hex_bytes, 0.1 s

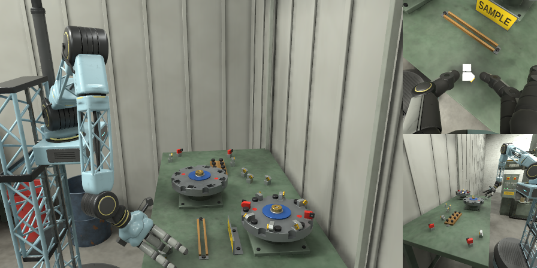R -156 694 958, 54 76 35, 60 -7 -79, 45, tips 0 -36 176, 30 125 157, 0 33 178, -30 125 157. Base. Camera 1595, -1 31 95, 100 3 0

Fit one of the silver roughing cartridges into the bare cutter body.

7CA800835800800800B49800800800800800800800800800800800800800800800
